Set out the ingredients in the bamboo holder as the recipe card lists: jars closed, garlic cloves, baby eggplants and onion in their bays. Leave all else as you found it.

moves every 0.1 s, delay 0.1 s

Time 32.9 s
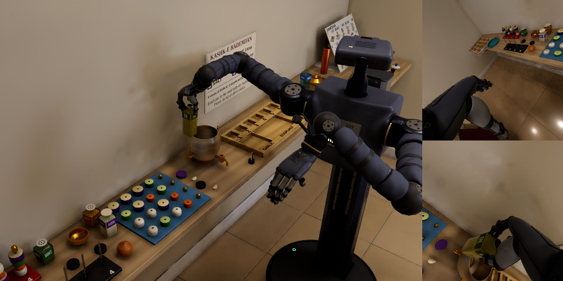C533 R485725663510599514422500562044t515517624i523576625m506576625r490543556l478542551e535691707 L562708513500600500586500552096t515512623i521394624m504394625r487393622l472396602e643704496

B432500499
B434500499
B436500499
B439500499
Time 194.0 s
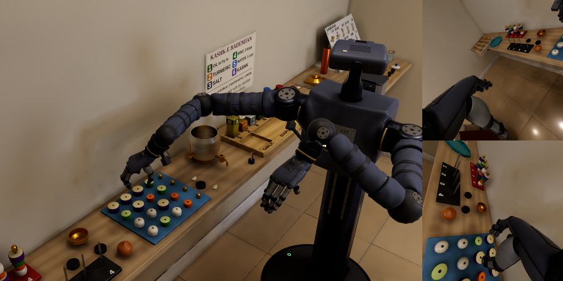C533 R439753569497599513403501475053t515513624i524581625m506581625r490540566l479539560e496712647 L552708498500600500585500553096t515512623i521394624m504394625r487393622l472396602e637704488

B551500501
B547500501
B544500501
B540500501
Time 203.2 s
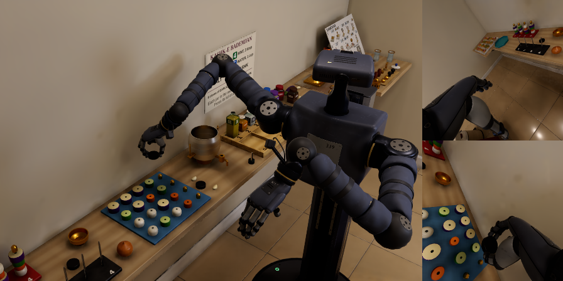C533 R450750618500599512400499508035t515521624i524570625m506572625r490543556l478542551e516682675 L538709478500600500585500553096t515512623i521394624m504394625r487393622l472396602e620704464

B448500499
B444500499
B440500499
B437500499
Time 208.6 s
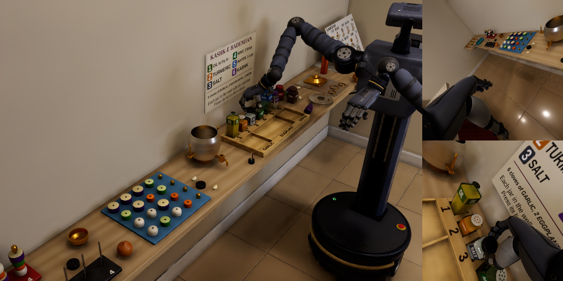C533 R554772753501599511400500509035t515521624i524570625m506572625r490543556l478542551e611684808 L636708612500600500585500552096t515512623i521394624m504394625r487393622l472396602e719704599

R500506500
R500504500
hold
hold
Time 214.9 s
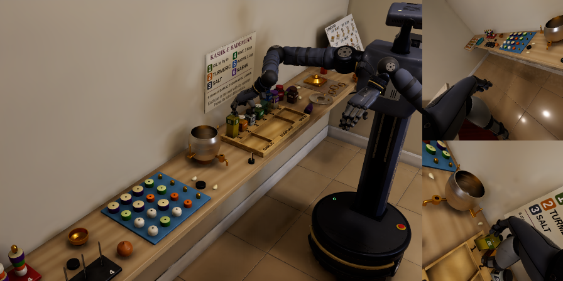C533 R542755706503599516402501518053t515513625i523581626m506581625r490540566l478539559e583710773 L636708612500600500585500552096t515512623i521394624m504394625r487393622l472396602e719704599

R489495458501502500500
R491495465501502500500
R493497474
R495498483500501500500
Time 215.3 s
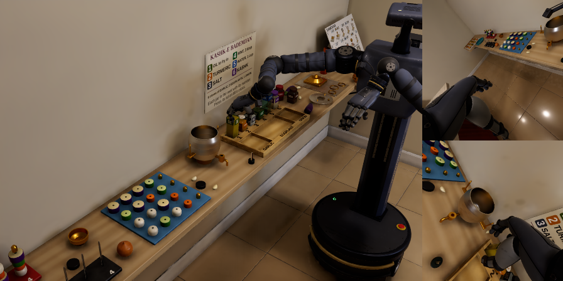C533 R537752687505598518402501521053t515513625i523581626m506581625r490540566l478539559e578714752 L636708612500600500585500552096t515512623i521394624m504394625r487393622l472396602e719704599

hold
R500499499
hold
hold
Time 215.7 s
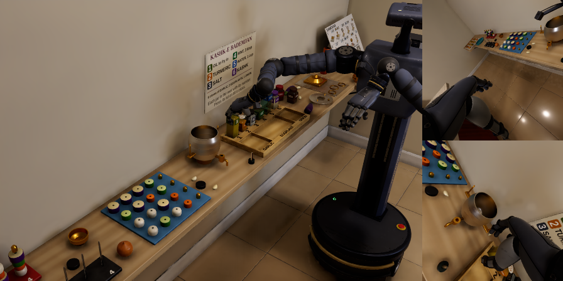C533 R536752683505598518402501522053t515513625i523581626m506581625r490540566l478539559e578715747 L636708612500600500585500552096t515512623i521394624m504394625r487393622l472396602e719704599

B502500500
B511500500
B523500500
R498502498 B535500500
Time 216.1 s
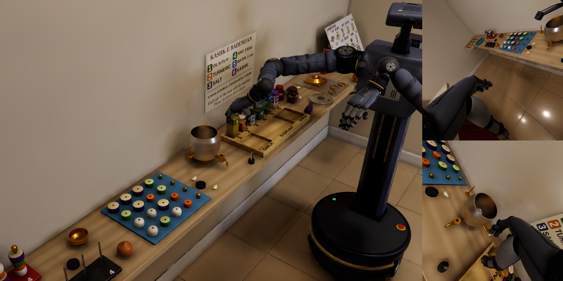C533 R535751682505598518402501522053t515513625i523581626m506581625r490540566l478539559e577715745 L635708612500600500585500552096t515512623i521394624m504394625r487393622l472396602e718704597

B545500500
B553500500
B559500500
B562500500
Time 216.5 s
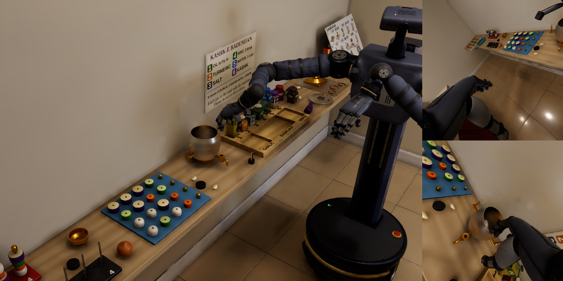C533 R523752667505598518402501522053t515513625i523581626m506581625r490540566l478539559e565715730 L623708596500600500585500552096t515512623i521394624m504394625r487393622l472396602e706704582

B562500500
B559500500
B554500500
B547500500
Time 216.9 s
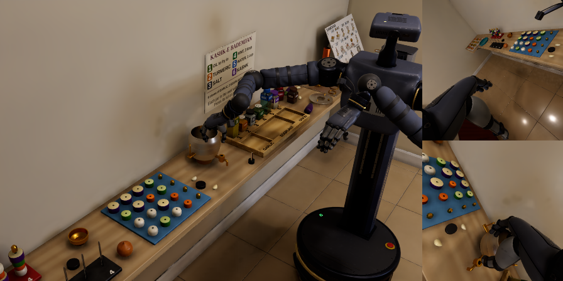C533 R506752645505598518402501522053t515513625i523581626m506581625r490540566l478539559e549715709 L606709574500600500585500552096t515512623i521394624m504394625r487393622l472396602e690704560

B537500500
B525500500
B512500500
hold
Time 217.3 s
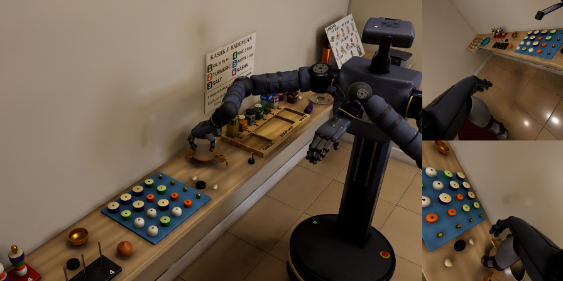C533 R496752631505598518402501522053t515513625i523581626m506581625r490540566l478539559e539714695 L596709560501600501585499552096t515512623i521394624m504394625r487393622l472396602e680704547

hold
hold
hold
hold
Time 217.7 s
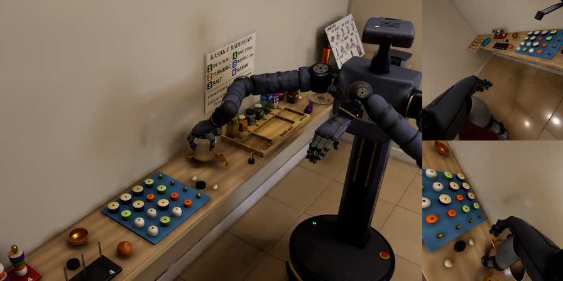C533 R496751631505598518402501522053t515513625i523581626m506581625r490540566l478539559e538714695 L596708561500600500585500552096t515512623i521394624m504394625r487393622l472396602e679704546

hold
hold
hold
hold
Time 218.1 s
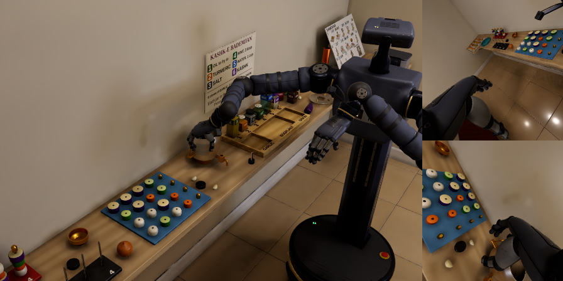C533 R496752631505598518402501522053t515513625i523581626m506581625r490540566l478539559e538715695 L596708560500600500585500552096t515512623i521394624m504394625r487393622l472396602e679704546

R500502499
R500511499
R499522500
R499532500
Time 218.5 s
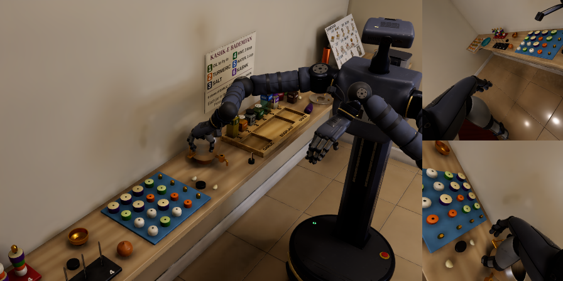C533 R496754631505598518402501522053t515513625i523581626m506581625r490540566l478539559e538715695 L596708560500600500585500552096t515512623i521394624m504394625r487393622l472396602e679704546

R499538499
R498541498499500501500
R498541498
R499538499
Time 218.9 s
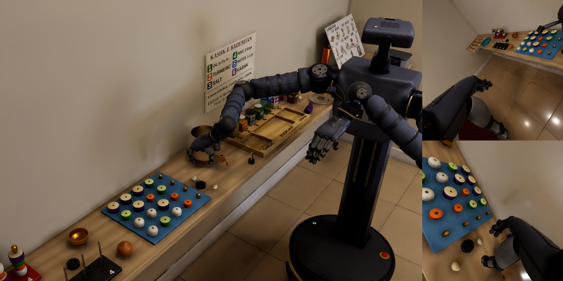C533 R495770630505598518402501522053t515513625i523581626m506581625r490540566l478539559e539720695 L596708560500600500585500552096t515512623i521394624m504394625r487393622l472396602e679704546

R499532499
R500524499
R500516500
R500508500
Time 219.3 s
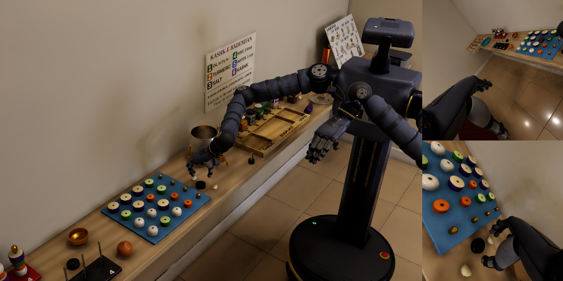C533 R495784630504598517402501522053t515513625i523581626m506581625r490540566l478539559e541725693 L596708560500600500585500552096t515512623i521394624m504394625r487393622l472396602e679704546

R500504500
hold
R500501500
hold
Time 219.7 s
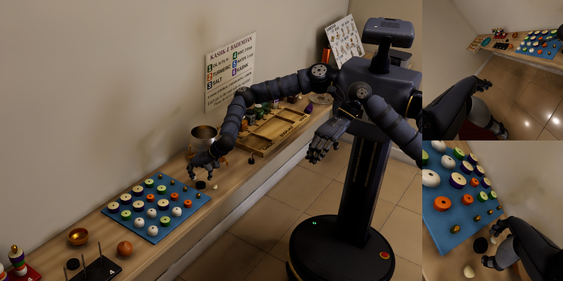C533 R495787630504598517402500522053t515513625i523581626m506581625r490540566l478539559e541726693 L596708560500600500585500552096t515512623i521394624m504394625r487393622l472396602e679704546

hold
hold
R500505499
R500512499500500501500
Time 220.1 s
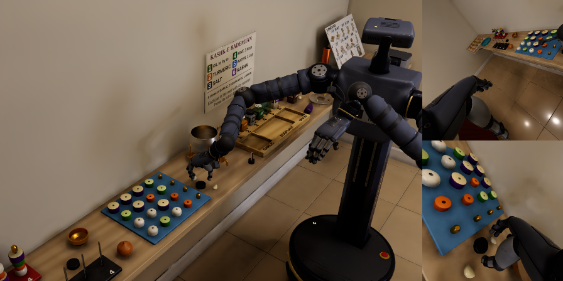C533 R495787630504598517402500522053t515513625i523581626m506581625r490540566l478539559e541726693 L596708560500600500585500552096t515512623i521394624m504394625r487393622l472396602e679704546

R500517499
R499518500
R500514500
R501509500
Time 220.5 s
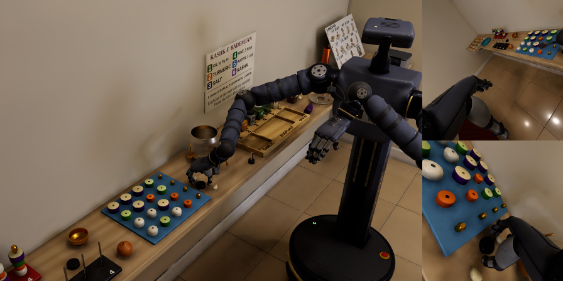C533 R494795629504598517402500522053t515513625i523581626m506581625r490540566l478539559e542729691 L596708560500600500585500552096t515512623i521394624m504394625r487393622l472396602e679704546

hold
hold
R500500500t500506500i500496500m500496500
Rt500507500i500495500m500495500
Rt500507500i500495500m500495500
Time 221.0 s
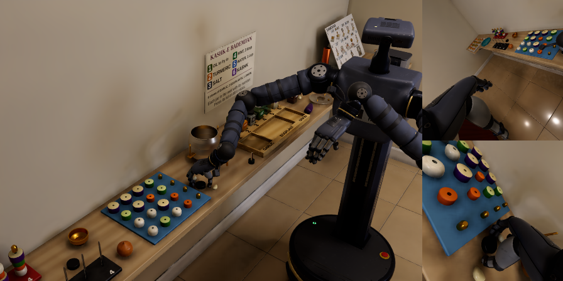C533 R495796629503598517402499522051t515514625i523580626m506580625r490540566l478539559e542730691 L596708560500600500585500552096t515512623i521394624m504394625r487393622l472396602e679704546

Rt500505500i500494500m500495500
Rt500505500i500494500m500495500
Rt499501500i500494500m500498500
R500500500t500502499i500498499
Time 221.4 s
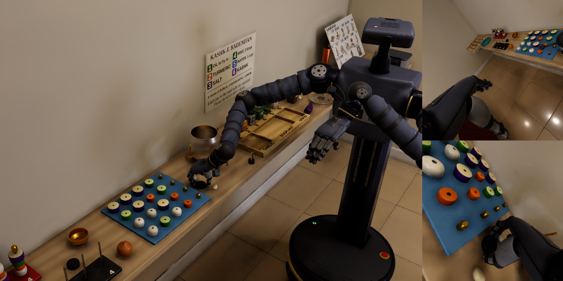C533 R495796629503598517402499522039t515520625i524574626m506574626r490540566l478539559e542730691 L596708560500600500585500552096t515512623i521394624m504394625r487393622l472396602e679704546

Rt501512497i500495498m500495498r500500499l501500499
Rt502522494i499491498m500490497r500500497l501500497
Rt502528492i499487497m499487496
Rt502526493r500500497
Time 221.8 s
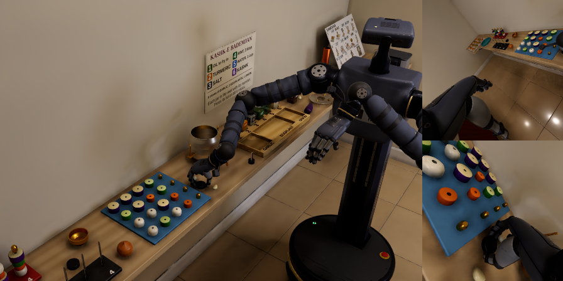C533 R495796629503598517402500522036t515522624i524573625m507573625r490540565l479539558e542730691 L596708560500600500585500552096t515512623i521394624m504394625r487393622l472396602e679704546

Rt502518496i499491498m500490497r500500497l501500498
Rt502517496m500491497l501501498
Rr500500497l500501498
Rl500500498
R500498500r500501497l500500498
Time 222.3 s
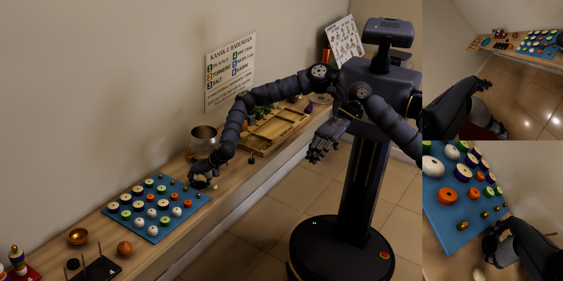C533 R495796629503598517402500522035t515522624i524572625m506573625r490540560l479540555e542730691 L596708560500600500585500552096t515512623i521394624m504394625r487393622l472396602e679704546

R500490501
R501480503
R503470509r500501498l500501499
R504463516
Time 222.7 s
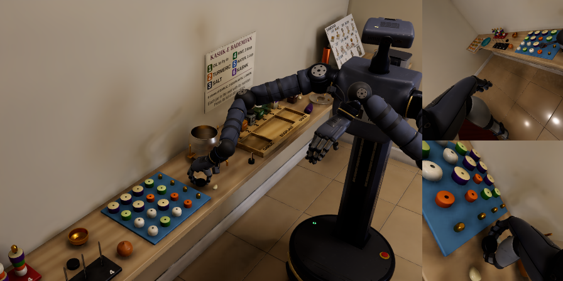C533 R495792630503598517402499522035t516522624i524572625m506573625r490541558l479540553e542728692 L596708560500600500585500552096t515512623i521394624m504394625r487393622l472396602e679704546

R505459521t502519495m500490497l500501499
R507458525t502522494i498489498m500489497r499501499l500501499
R507458526t502524493i498488497m500488496
R507459526t502526492i498487497m500487496r499501500
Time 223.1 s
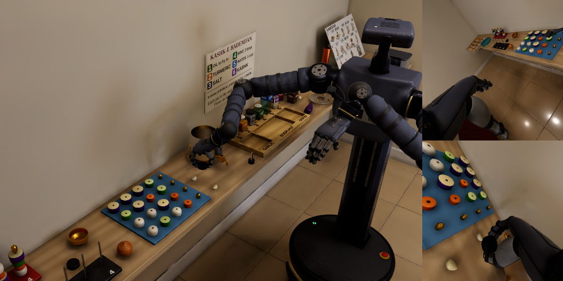C533 R497774639503599517402499522035t516522624i524572625m506573625r490542556l478541551e540720704 L596708560500600500585500552096t515512623i521394624m504394625r487393622l472396602e679704546

R507459527r500501500
R508462530
R509471536
R511482542
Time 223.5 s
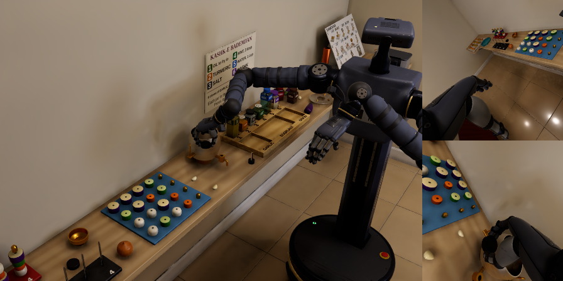C533 R500757651503599517402499522035t516523624i524572625m507573625r490543556l478542551e542712716 L596708560500600500585500552096t515512623i521394624m504394625r487393622l472396602e679704546

R512490546t502522494i499489498m499489497
R513495548t501517496i499491499m499491498
R513497548
R512497547
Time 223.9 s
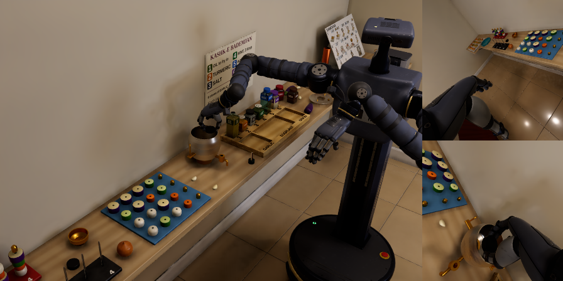C533 R505751671503599517402499522035t516523624i524573625m506573625r490543556l478542551e550702736 L596708560500600500585500552096t515512623i521394624m504394625r487393622l472396602e679704546

R511497543
R511497539
R508497531
R506498521
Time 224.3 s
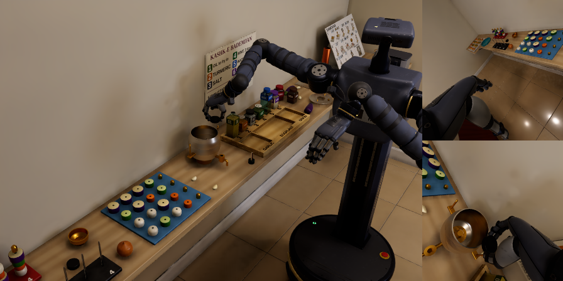C533 R510750690503598517402499522035t516522624i524572626m506573625r490543556l478542551e564691751 L596708560500600500585500552096t515512623i521394624m504394625r487393622l472396602e679704546

R503499511
hold
hold
hold
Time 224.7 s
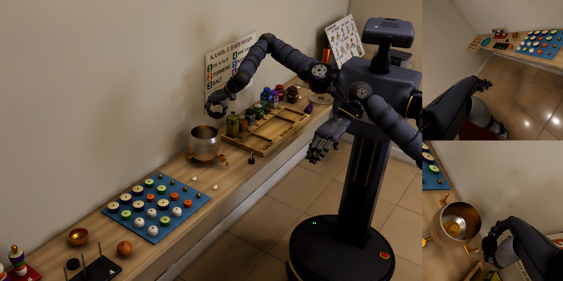C533 R511749696503599517402500522035t516522624i524572626m506573625r490543556l478542551e569687755 L596708560500600500585500552096t515512623i521394624m504394625r487393622l472396602e679704546

hold
R500500500 B494500500
B485500500
B474500500
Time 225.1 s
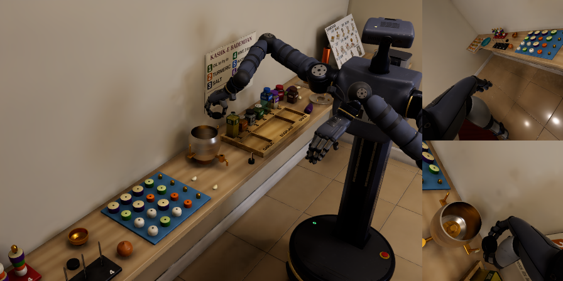C533 R511750697504598517402500522035t516522624i524572626m506573625r490543556l478542551e570687755 L596709560500600500585500552096t515512623i521394624m504394625r487393622l472396602e680704547

B465500499
B456500499
B448500499
B442500499
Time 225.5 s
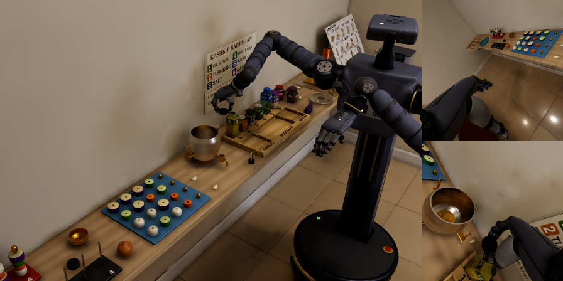C533 R521750709504598517402500522035t516522624i524572626m506573625r490543556l478542551e579687767 L605708572500600500586500552096t515512623i521394624m504394625r487393622l472396602e688704559

B438500498
B435500498
B434500499
B435500499
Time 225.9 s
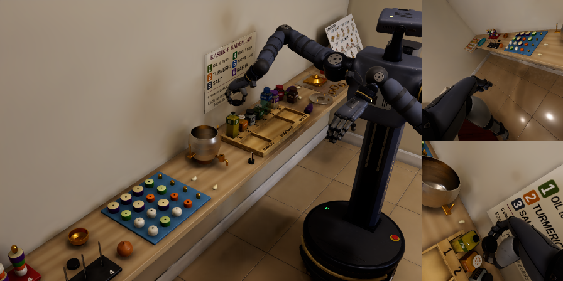C533 R537750731504598517403500522035t516522624i524572626m506573625r490543556l478542551e596687789 L621708595500600500586500551096t515512623i521394624m504394625r487393622l472396602e704704581

B438500499
B442500499
B448500499
B456500499
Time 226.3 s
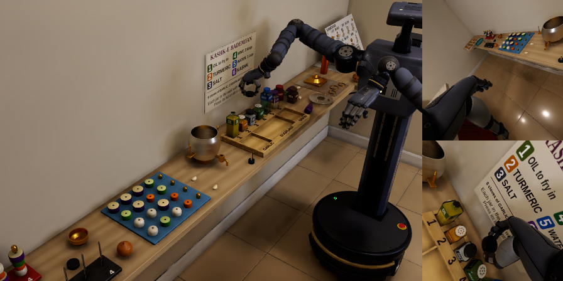C533 R554749754504599517403500523035t516522624i524572626m506573625r490543556l478542551e613687812 L638708617500600500586500551096t515512623i521394624m504394625r487393622l472396602e721704603

B464500499
B474500499
B484500499
hold
